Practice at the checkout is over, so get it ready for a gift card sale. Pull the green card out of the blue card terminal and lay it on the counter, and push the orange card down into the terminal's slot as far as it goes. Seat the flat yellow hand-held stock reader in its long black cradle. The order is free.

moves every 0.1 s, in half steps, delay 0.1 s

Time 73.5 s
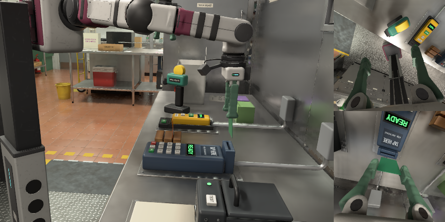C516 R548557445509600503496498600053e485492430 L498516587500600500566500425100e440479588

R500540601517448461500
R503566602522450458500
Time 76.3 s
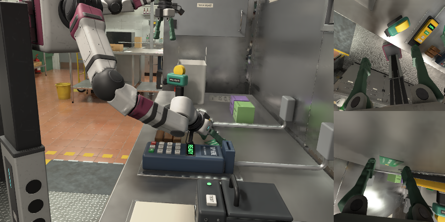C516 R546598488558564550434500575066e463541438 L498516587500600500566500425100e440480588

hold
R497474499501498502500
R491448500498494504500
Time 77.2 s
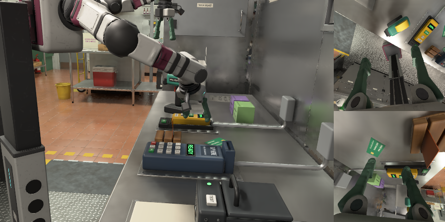C516 R525574487517592535409502541066e478504426 L498516587500600500566500425100e440480588

R416470490445450520500
R430486487452456513500
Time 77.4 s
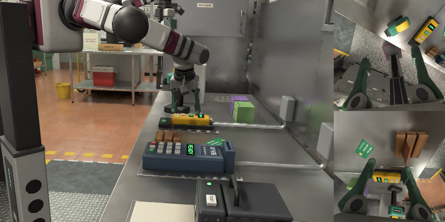C516 R515571486505598517403502522066e482502428 L498516587500600500566500425100e440480588

R456510491467470507500
R477528497481484504500
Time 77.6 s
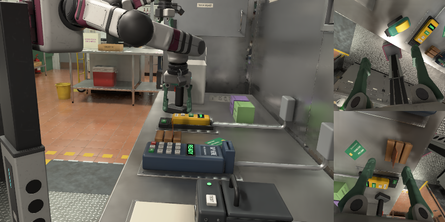C516 R510572485502600504401501510066e483507430 L498516587500600500566500425100e440480588

R491522500
hold
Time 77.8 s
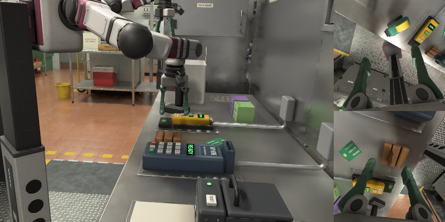C516 R509574485501600501400501508066e482513432 L498516587500600500566500425100e440479588

R498500501
hold
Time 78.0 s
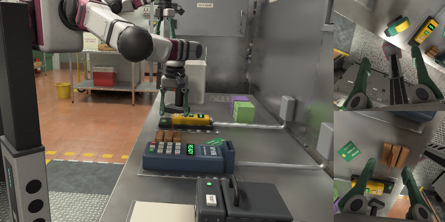C516 R509575485501600501400501508066e482513432 L498516587500600500566500425100e440479588

hold
hold
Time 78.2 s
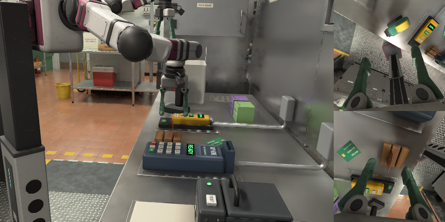C516 R509575485501600501400501508066e482513432 L498516587500600500566500425100e440479588

R500520500500500500460
R500542500500500500460
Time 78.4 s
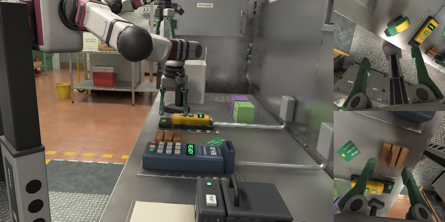C516 R509576485501600501400501508066e481515432 L498516587500600500566500425100e440479588

R500546500500500500460
R500540500
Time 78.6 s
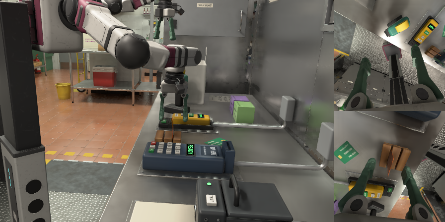C516 R509582485500600501400500508066e480520433 L498516587500600500566500425100e440480588

R500524500
R500506500500498500460
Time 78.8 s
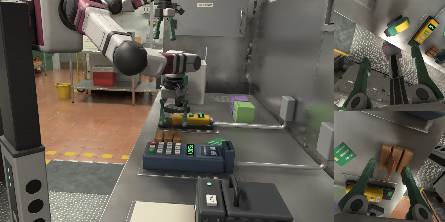C516 R509585485501600501400501508056e478523434 L498516587500600500566500425100e440480588

R498500501500498500464
hold
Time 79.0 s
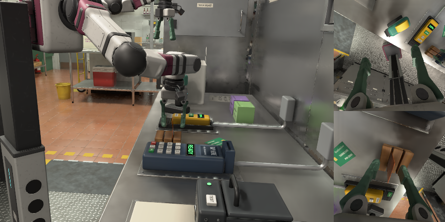C516 R509585485500600501400500507038e478523434 L498516587500600500566500425100e440480588

hold
R500498500
